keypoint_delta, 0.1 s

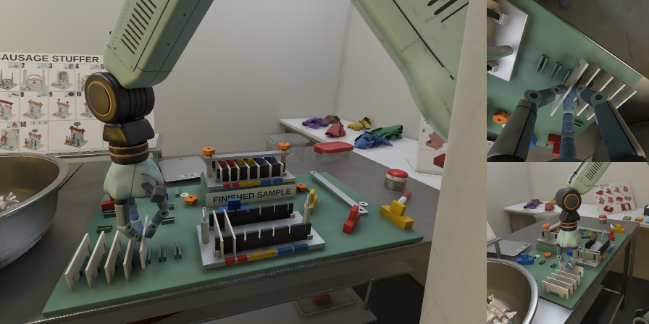R -188 291 392, 0 100 1, -96 0 -27, 2, tips 0 -11 147, 6 5 147, -7 5 146. Base. Camera 1225, 1 35 94, 100 -2 0

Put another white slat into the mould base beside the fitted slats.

R507456502495500498503500500t500509496i491492494m507495495 B500500500
